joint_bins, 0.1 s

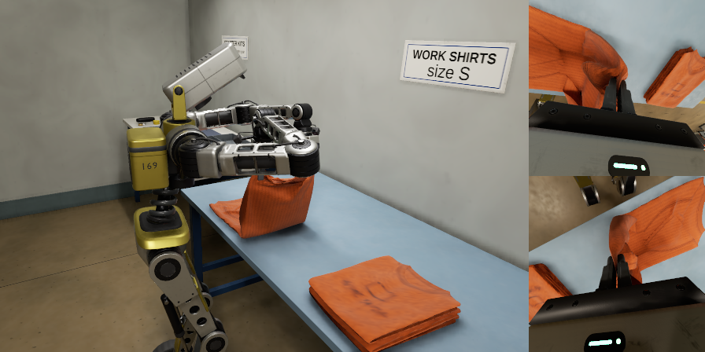R joints 96 37 -78 130 -76 91 -86, 295 -75 269, -1 13 -99, 2 99 13, 5. L joints 94 10 -82 75 95 -86 -98, 487 -48 266, 3 -24 -97, 27 -93 24, 4. Torso joints 443. Base. Camera -143 -1248 724, 34 88 -34, 94 -35 2

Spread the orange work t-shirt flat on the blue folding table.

129 124 128 125 129 129 126 1 133 134 122 132 134 131 129 0 126 128 128 124
